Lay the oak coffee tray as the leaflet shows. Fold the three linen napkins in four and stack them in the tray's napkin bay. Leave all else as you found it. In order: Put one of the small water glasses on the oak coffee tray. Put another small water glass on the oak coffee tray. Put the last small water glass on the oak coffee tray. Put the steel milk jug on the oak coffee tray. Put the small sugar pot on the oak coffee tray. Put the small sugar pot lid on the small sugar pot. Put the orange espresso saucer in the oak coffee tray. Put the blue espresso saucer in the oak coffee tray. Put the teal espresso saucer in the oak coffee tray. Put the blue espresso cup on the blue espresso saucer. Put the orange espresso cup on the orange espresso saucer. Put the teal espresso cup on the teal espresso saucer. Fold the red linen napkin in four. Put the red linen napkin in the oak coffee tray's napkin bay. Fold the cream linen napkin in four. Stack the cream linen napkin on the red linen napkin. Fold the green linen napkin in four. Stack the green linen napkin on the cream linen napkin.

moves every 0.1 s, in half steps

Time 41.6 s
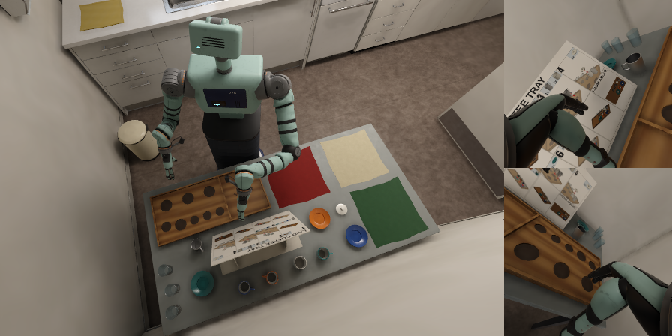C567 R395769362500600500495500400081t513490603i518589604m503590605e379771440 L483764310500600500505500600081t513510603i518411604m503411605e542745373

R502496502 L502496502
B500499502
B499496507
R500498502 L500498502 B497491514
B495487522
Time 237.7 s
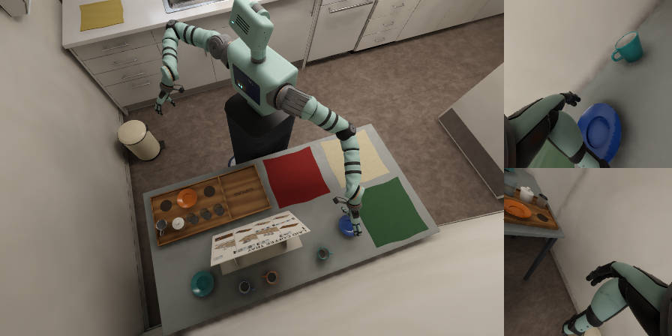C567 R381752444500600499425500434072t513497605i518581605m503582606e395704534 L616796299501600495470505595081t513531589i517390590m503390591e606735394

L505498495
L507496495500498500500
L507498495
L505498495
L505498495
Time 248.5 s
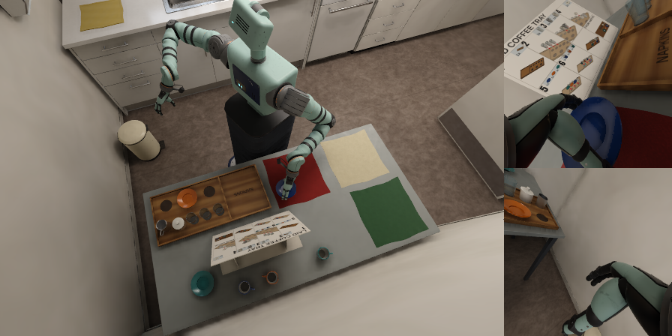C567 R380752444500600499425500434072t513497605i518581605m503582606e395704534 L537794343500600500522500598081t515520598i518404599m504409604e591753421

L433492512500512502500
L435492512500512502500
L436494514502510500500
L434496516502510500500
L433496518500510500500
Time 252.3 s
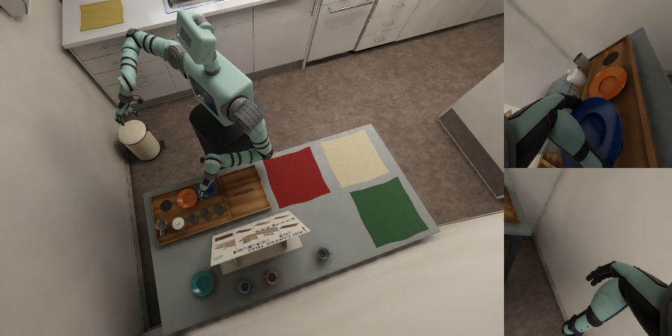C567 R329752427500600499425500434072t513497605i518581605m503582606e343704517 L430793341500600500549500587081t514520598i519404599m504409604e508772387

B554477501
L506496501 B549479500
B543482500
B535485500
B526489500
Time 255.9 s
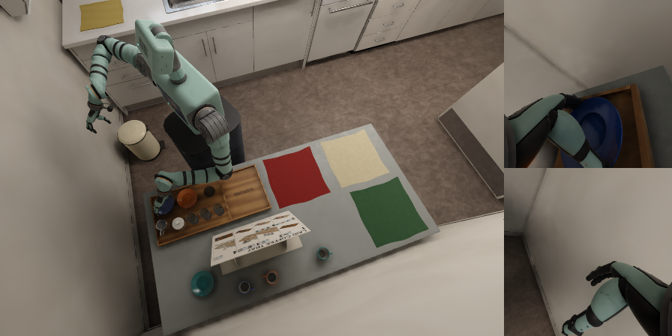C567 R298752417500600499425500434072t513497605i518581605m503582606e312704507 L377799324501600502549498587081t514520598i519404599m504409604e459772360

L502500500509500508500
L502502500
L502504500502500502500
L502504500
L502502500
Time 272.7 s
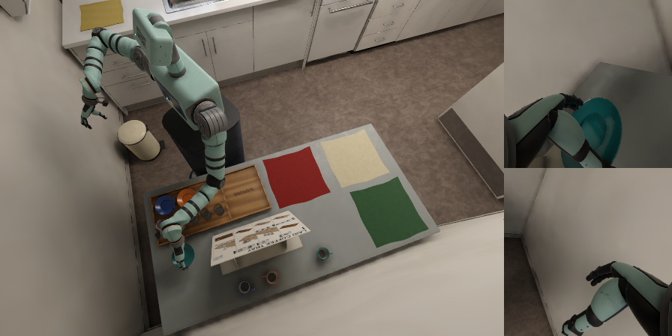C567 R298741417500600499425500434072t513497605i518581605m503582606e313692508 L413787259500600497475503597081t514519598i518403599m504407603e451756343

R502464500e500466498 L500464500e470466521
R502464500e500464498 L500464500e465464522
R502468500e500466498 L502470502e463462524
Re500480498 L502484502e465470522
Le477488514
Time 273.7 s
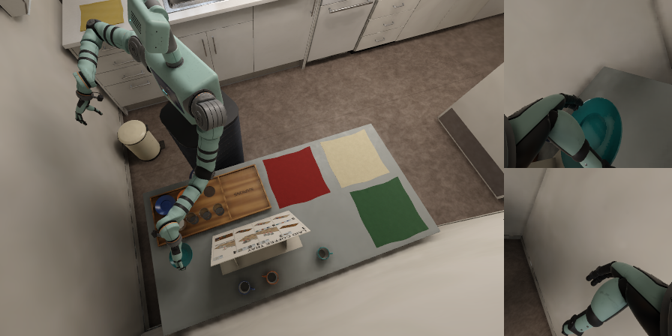C567 R298733417500600499425500434072t513497605i518581605m503582606e313683507 L413780259501600497475504597081t514519598i518403599m504407603e440746350

L496494511500504500500e509504504
L493496517500504500500e518506503
L490496522500506502500e521506506
L487496528500508502500e523506508
L483496534500508500500e522508510
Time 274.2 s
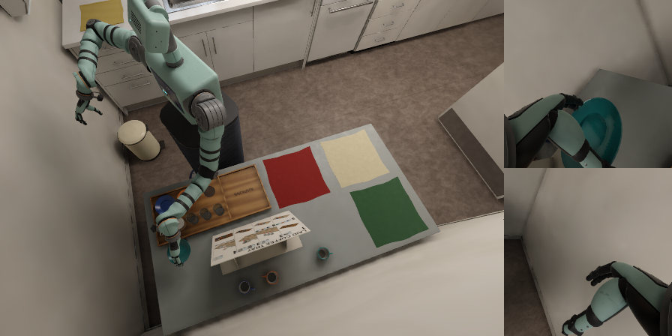C567 R298733417500600499425500434072t513497605i518581605m503582606e313683507 L410779264500600496480504598081t514519598i518403599m504407603e445748351

L478496541500510500500e526508511
L475496548500514500500e531508508
L474496550502514500500e534506504
L474496550502514500500e528506505
L472496550500514502500e523504506
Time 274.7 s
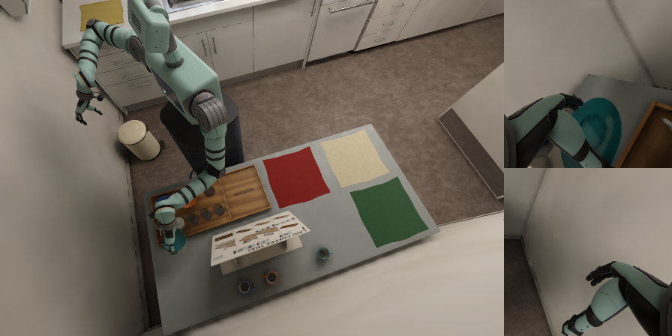C567 R298733417500600499425500434072t513497605i518581605m503582606e313683507 L403779277501600496492504600081t514519598i518403599m504407603e453750354

L473496548502512502500e519502508
L473496548502512500500e508504512
L472496550500514500500e503506519
L472494550500514500500e510504512
L474496550502514500500e514500503
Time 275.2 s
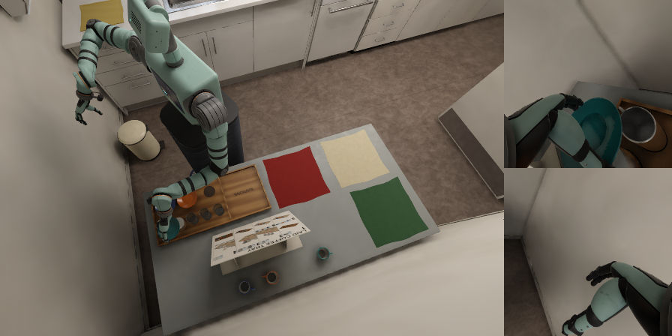C567 R298733417500600499425500434072t513497605i518581605m503582606e313683507 L394779291500600495504505600081t514519598i518403599m504407603e456751357

L480498551502514500500e512504510
L484496552502514502500t495496501i501517505m501510502e511506518
L490498553502516502500
L496498554500518500500
L499500557500518500500
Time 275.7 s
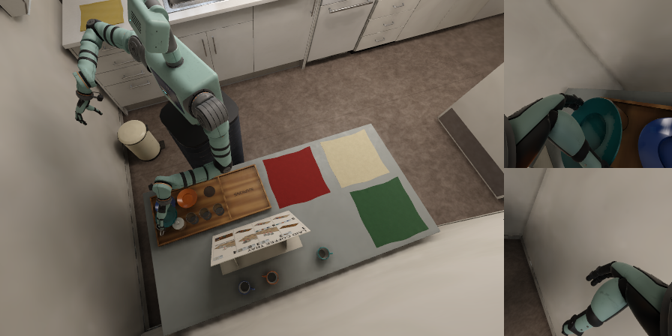C567 R298733417500600499425500434072t513497605i518581605m503582606e313683507 L390779305499600496519505598081t513519598i519403599m505407603e461753362

L501500557502518502500
L504500556502518502500t498496501i498517505m500511502
L504500554502518500500
L506504552502518502500
L513510547502518502500
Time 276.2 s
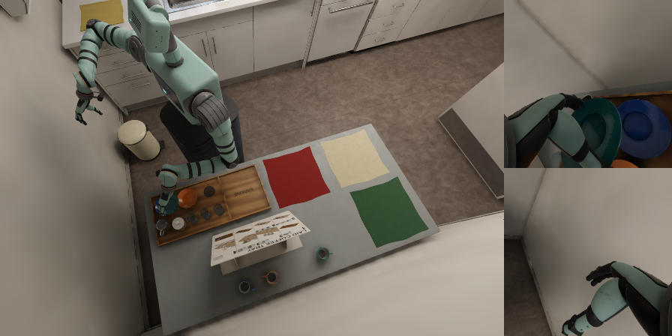C567 R298733417500600499425500434072t513497605i518581605m503582606e313683507 L390780321497600496536504593081t513519598i519403599m505407603e469753369

L521516539500516502500
L529522530500514502500
L536528525502512502500
L539532522502510500500t499496501m500511502
L541530520502510500500
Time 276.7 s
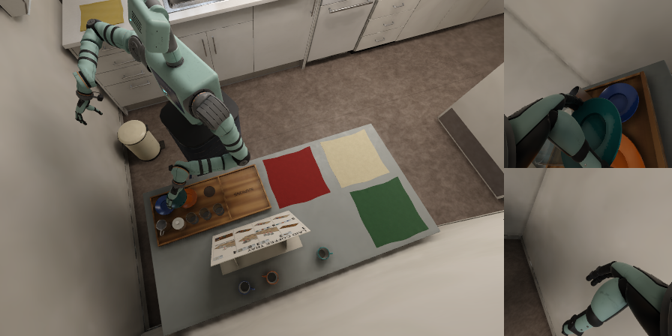C567 R298733417500600499425500434072t513497605i518581605m503582606e313683507 L398787330495600497548505588081t513519598i518403599m504407603e483750371

L543526520500510502500
L545520521500508502500
L549512520502506502500
L553504520
L555500519500502502500
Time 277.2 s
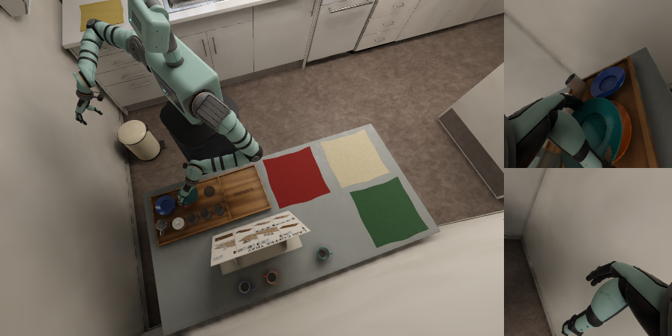C567 R298733417500600499425500434072t513497605i518581605m503582606e313683507 L411793335494600498553505584081t515518598i518403599m504407603e499744373

L556500517
L554500518500502500500e551464508
L554500518500502500500
L552502518500502502500
L546506515
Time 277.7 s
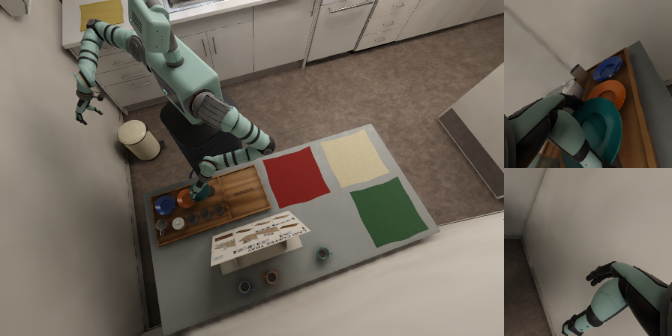C567 R298733417500600499425500434072t513497605i518581605m503582606e313683507 L426793340492600497555507583081t515518598i518403599m504407603e513733377

L540510514
L533514510
L525516507t496496501
L517512505
L511508504
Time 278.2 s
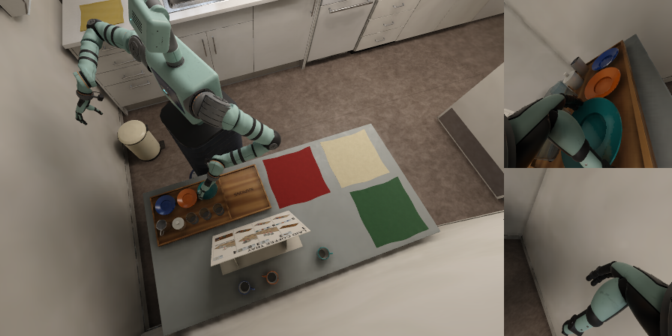C567 R298733417500600499425500434072t513497605i518581605m503582606e313683507 L434797343492600497555507583081t514518598i518403599m504407603e518729381

L506504501
L502500500
hold
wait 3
L498498498
hold
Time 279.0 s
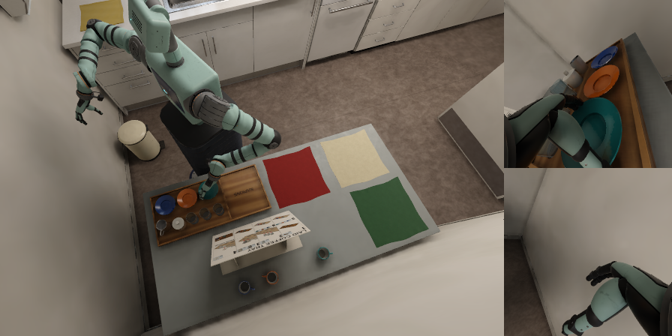C567 R298733417500600499425500434072t513497605i518581605m503582606e313683507 L434798343492600497555507583081t514518598i518403599m504407603e518728381

hold
hold
L500498498499500494500
L498502500498500487500
L498504502498500489500
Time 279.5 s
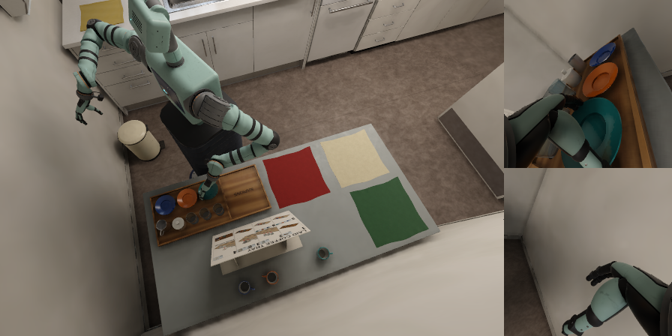C567 R298733417500600499425500434072t513497605i518581605m503582606e313683507 L434799343498600497555504583081t514518598i518403599m504407603e516730381

L500502500
L500502498
L500502498
L500504500
L500504500
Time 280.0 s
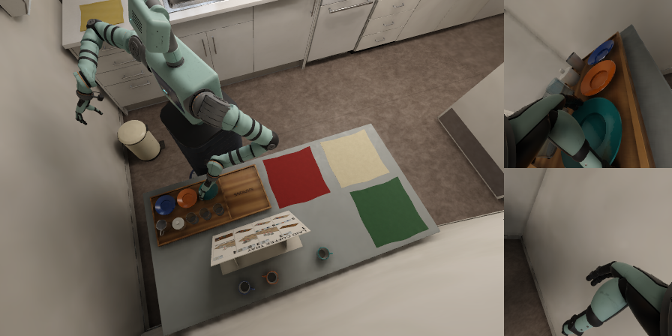C567 R298733417500600499425500434072t513497605i518581605m503582606e313683507 L434801343499600496555504583081t514518598i518403599m504407603e515731381

L502502500
L502502500
hold
hold
L500498498t497496502i500514505m500509502
Lt498499501i500506502m500504501
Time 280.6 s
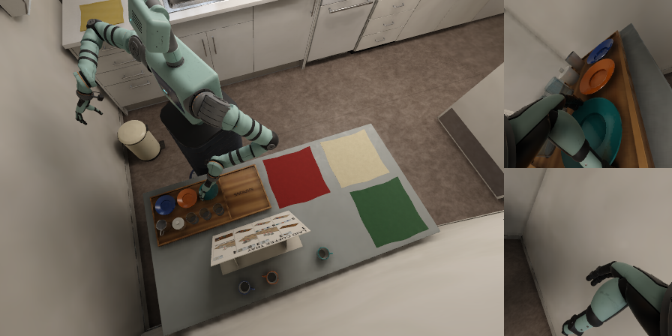C567 R298733417500600499425500434072t513497605i518581605m503582606e313683507 L434802343499600496555504583081t514519598i518403599m504407603e515731381

L500498500t501500500i500499500m500499500
Lt499500499i500499499m500499499e501498492
Lt499501499i500499499m500499499
Lt501502499i500499499m500499499
Lt500504497i500497497m500496497
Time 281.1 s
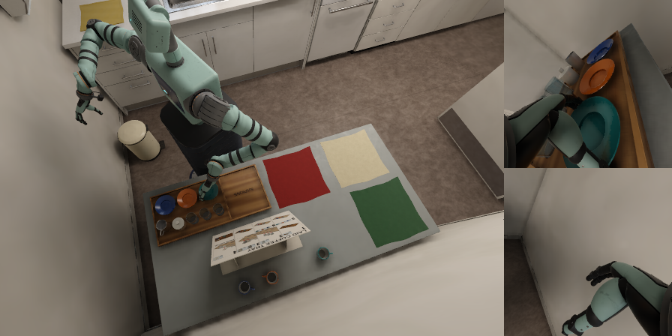C567 R298733417500600499425500434072t513497605i518581605m503582606e313683507 L434802343499600496555504583081t514522597i519399597m504403602e515731380

Lt498510492i499490492m500490492
Lt498510490i499490491m499485487
Lt499506495i499493495m499488491
Lt500502497m499494495
hold
hold
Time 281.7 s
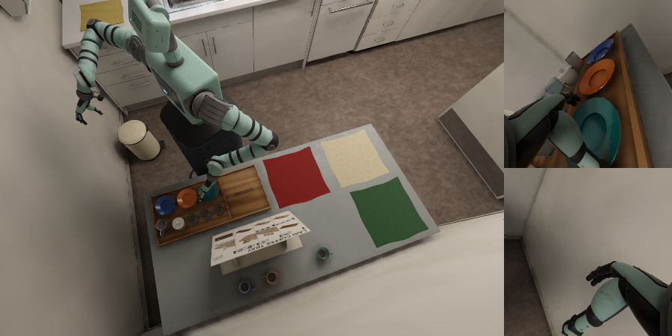C567 R298733417500600499425500434072t513497605i518581605m503582606e313683507 L434802343499600496555504583081t513531589i518389590m503389590e515731380

hold
L500482498
L499464496502498500500
L497448495502496500500
L493436493502494500500
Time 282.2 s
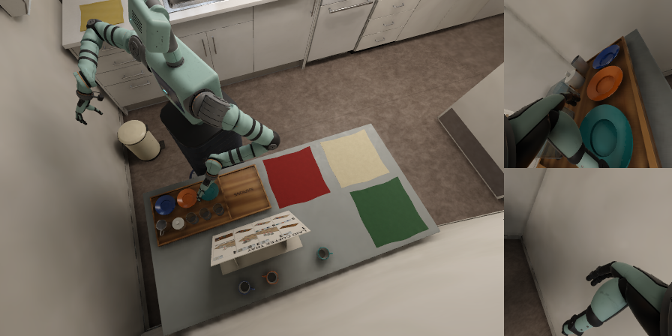C567 R298733417500600499425500434072t513497605i518581605m503582606e313683507 L434793342498600497554503584081t513531588i518389590m503389590e517730380

L478436486502492500500
L460440476502490500500e467534490
L441446468502490500500e442554483
L431452465500488498500e419566485
L430456462500488498500
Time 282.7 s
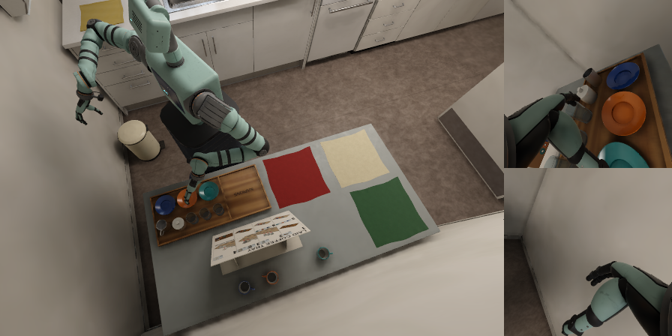C567 R298733417500600499425500434072t513497605i518581605m503582606e313684507 L420778335499600499545502589081t513531588i518389590m503389590e505740378

L430456462502488498500
L439462470502490498500
L452468477500492500500
L465476481500494500500
L476482485500494500500
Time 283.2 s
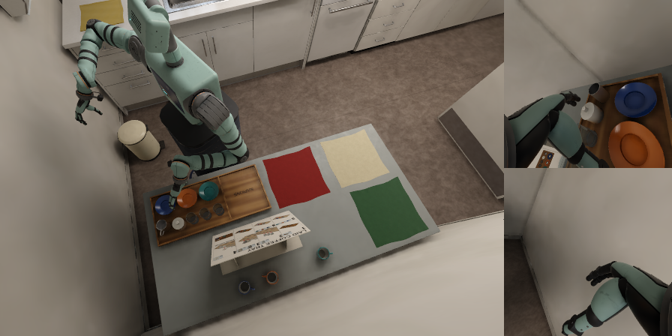C567 R298733417500600499425500434072t513497605i518581605m503582606e313683507 L405770328500600500537500593081t513531588i518389590m503389590e481752375

L489490494
L498494498
hold
hold
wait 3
L504498501
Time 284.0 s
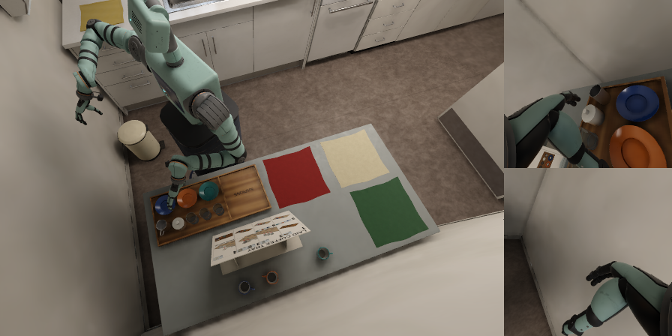C567 R298733417500600499425500434072t513497605i518581605m503582606e313683507 L404769327500600500537500593081t513531588i518389590m503389590e478752375

hold
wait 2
Lt500499501i500501501m500500501
Lt500496505i500506505m500503503
Lt501490510i500513510m500510508
Lt502484512i500520513m500515511
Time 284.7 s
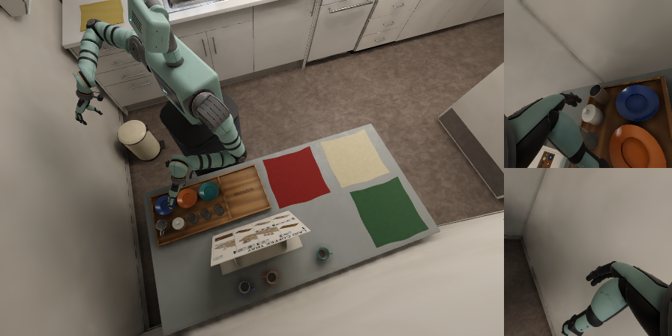C567 R298733417500600499425500434072t513497605i518581605m503582606e313683507 L405769328500600500537500593081t513528593i517394594m503392593e478752375

Lt502484510i500514509m500517511
Lt502488506i500511506m500513508
Lt500493503m500508504
Lt498497501i500503501
hold
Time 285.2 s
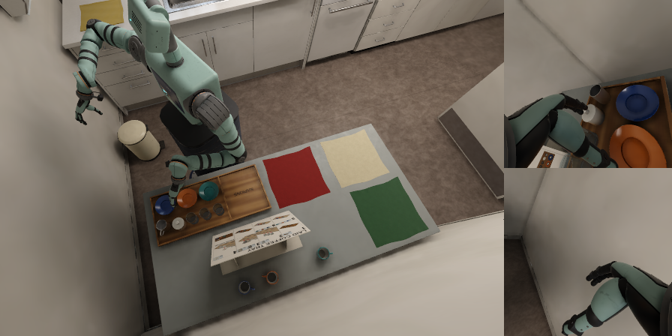C567 R298733417500600499425500434072t513497605i518581605m503582606e313683507 L405769328500600500537500593081t514511603i517411604m503410605e478752375

B503500496
B510499484
B520498468
B530498453
B538497442
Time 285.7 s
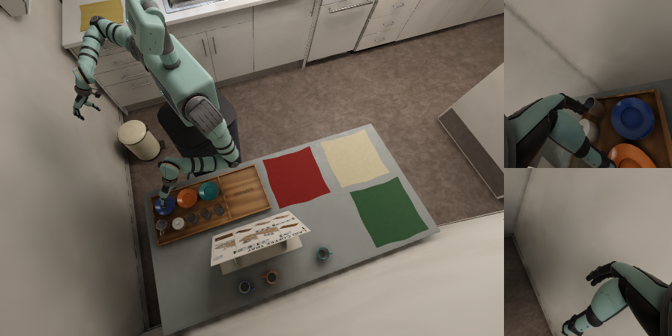C567 R292732425500600499419499441072t513497605i518581605m503582606e314684512 L390769325499600500545501589081t512511603i517415605m503410605e466752365

L491502492 B542495436
B542495435
B538496440
B532497449
B524498462
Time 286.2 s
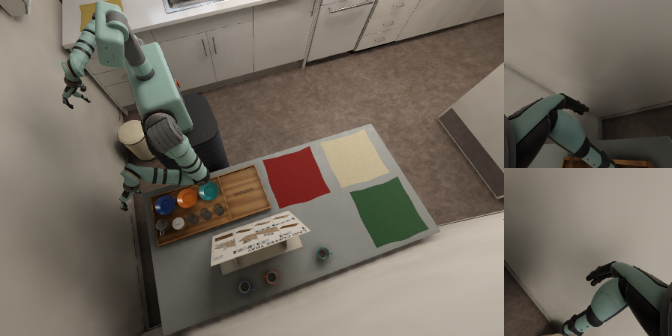C567 R274733442501600499408500462072t513497605i518581605m503582606e318683523 L347770323500600500564500577081t512511603i517415605m503410605e433752346

B514499478
hold
hold
hold
hold
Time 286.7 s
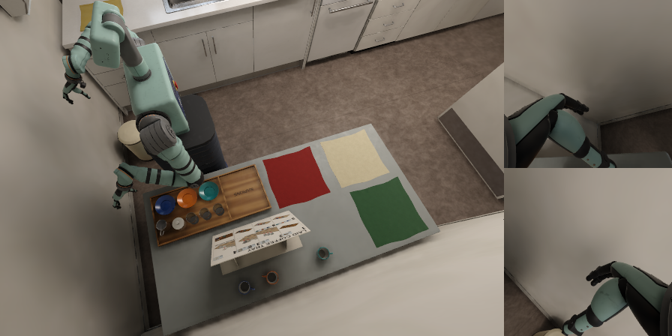C567 R274733446500600499406500465072t513497605i518581605m503582606e319683525 L342769324500600500567500574081t512511603i517415605m503410605e427752343

hold
hold
hold
hold
hold
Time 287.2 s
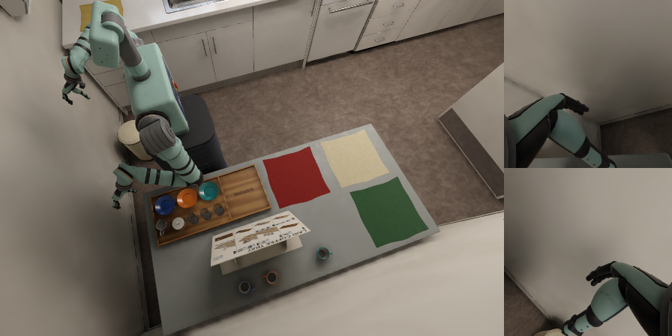C567 R273733446500600499406500465072t513497605i518581605m503582606e319684525 L341769324500600500567500574081t512511603i517415605m503410605e427752343

hold
hold
hold
hold
hold
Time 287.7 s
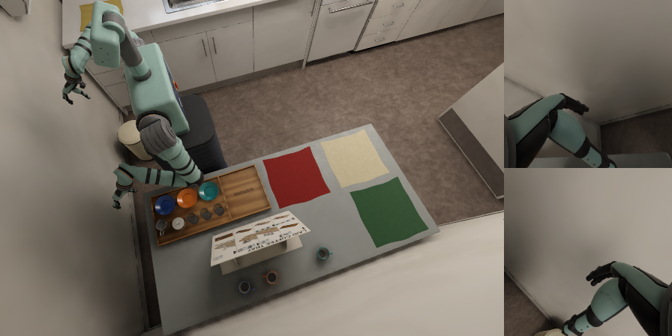C567 R273733446500600499406500465072t513497605i518581605m503582606e319683525 L342769324500600500567500574081t512511603i517415605m503410605e427752343

hold
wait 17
L501498496
L499494475496492501500
L496488436487478504500
L495478389480464508500e477500471
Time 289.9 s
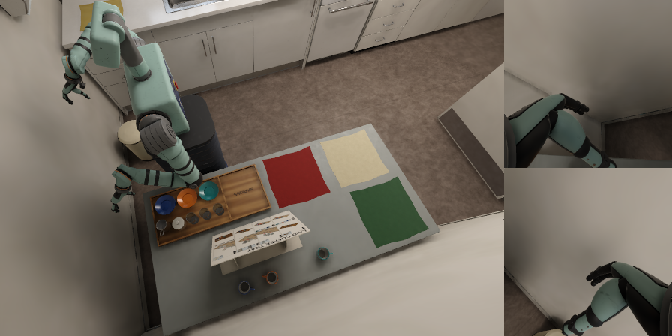C567 R273733446500600499406500465072t513497605i518581605m503582606e319683525 L341768317499600496561504579081t512511603i517415605m503410605e425753342

L497462345471450513500e465496457
L508440306464434520500e454494451
L532412278456420526500e446488443
L561386265451410531500
L599366266448402537500
